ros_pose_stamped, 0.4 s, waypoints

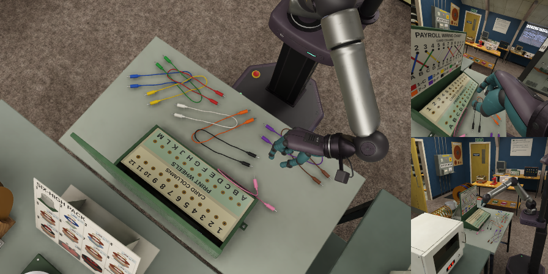R 578 207 1203, 43 -23 -87, 7 -95 29, 11, tips 15 28 124, 15 65 125, 6 44 74, -10 40 66, -22 39 60. Base. Camera 908 222 2192, -25 -20 -95, -61 80 -1
pose: {position: {x: 0.5784, y: 0.2074, z: 1.2027}, orientation: {x: 0.966, y: 0.066, z: 0.211, w: 0.135}}
gripper: {position: 0.0113}
thumb: {thumb_x: 0.0152, thumb_y: 0.0282, thumb_z: 0.1240}
index: {index_x: 0.0152, index_y: 0.0650, index_z: 0.1253}
middle: {middle_x: 0.0060, middle_y: 0.0441, middle_z: 0.0740}
ring: {ring_x: -0.0097, ring_y: 0.0399, ring_z: 0.0657}
little: {little_x: -0.0216, little_y: 0.0390, little_z: 0.0597}
base: {forward: 0.0000, left: 0.0000, turn_left: 0.000}

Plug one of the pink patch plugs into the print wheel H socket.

pose: {position: {x: 0.5797, y: 0.1969, z: 1.0487}, orientation: {x: 0.961, y: 0.246, z: 0.117, w: 0.048}}
gripper: {position: 0.0109}
thumb: {thumb_x: 0.0152, thumb_y: 0.0292, thumb_z: 0.1240}
index: {index_x: 0.0151, index_y: 0.0661, index_z: 0.1261}
middle: {middle_x: 0.0059, middle_y: 0.0440, middle_z: 0.0740}
ring: {ring_x: -0.0097, ring_y: 0.0399, ring_z: 0.0654}
little: {little_x: -0.0214, little_y: 0.0390, little_z: 0.0590}
base: {forward: 0.0000, left: 0.0001, turn_left: 0.000}
